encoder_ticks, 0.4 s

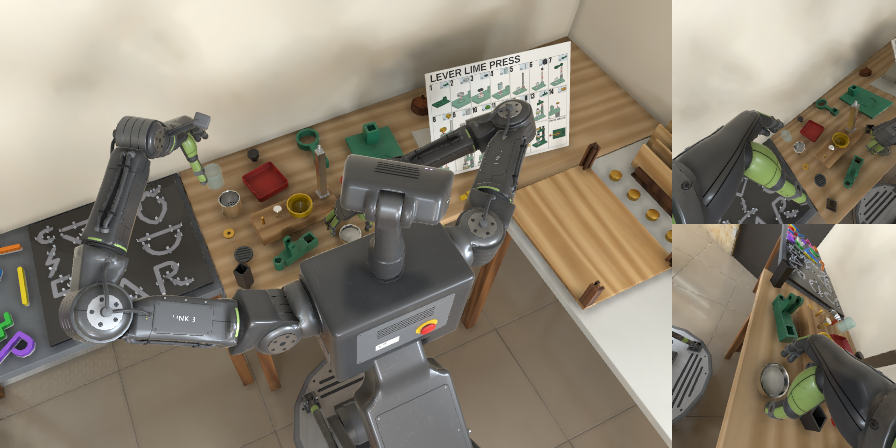R joints 96 50 -117 132 64 -35 20, 334 -73 36, 1 0 -100, 33 95 1, 74, tips 15 3 124, 23 93 126, 6 91 125, -10 41 66, -22 39 60. L joints -7 125 39 105 132 -65 26, 398 228 411, -7 -25 -97, -96 27 0, 96, tips 15 12 123, 21 -106 124, 4 -106 125, -13 -107 122, -28 -104 102. Torso joints 339. Base. Camera -429 274 1309, 52 -21 -83, -41 -91 -3
3140,2613,721,3546,2782,1649,2281,74,15,3,124,23,93,126,6,91,125,-10,41,66,-22,39,60,1974,3474,2493,3245,3556,1308,2339,96,15,12,123,21,-106,124,4,-106,125,-13,-107,122,-28,-104,102,339,0,0,2048

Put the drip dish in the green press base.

3102,2608,718,3531,2735,1658,2293,60,15,11,124,24,89,126,6,83,125,-10,40,66,-21,39,60,1974,3474,2493,3245,3556,1308,2339,96,15,12,123,21,-106,124,4,-106,125,-13,-107,122,-28,-104,102,339,0,0,2048
